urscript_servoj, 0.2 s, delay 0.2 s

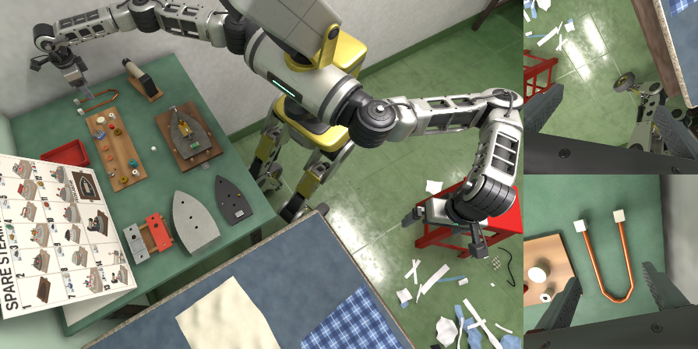R joints 88 67 -89 45 -90 89 -8, 440 -619 68, 0 0 -100, -25 -97 0, 74. L joints 91 145 -74 133 -79 103 -155, 89 479 147, 0 0 -100, 57 -82 0, 110. Torso joints 382. Base. Camera 514 327 863, -30 -31 -90, -70 71 -1
servoj([1.5408, 1.1774, -1.5579, 0.7821, -1.5687, 1.5526, -0.1383]) # right
rq_move(83) # right
servoj([1.5838, 2.5275, -1.2845, 2.3249, -1.3728, 1.7926, -2.7130]) # left
rq_move(0) # left
set_torso([0.382])
set_base([0.000, 0.000, 0.0000])

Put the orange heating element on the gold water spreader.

servoj([1.5776, 1.1693, -1.6094, 0.7727, -1.5485, 1.5481, -0.1427]) # right
servoj([1.5702, 2.5170, -1.2349, 2.3129, -1.3377, 1.8180, -2.7063]) # left
set_torso([0.371])
set_base([0.000, 0.000, 0.0001])
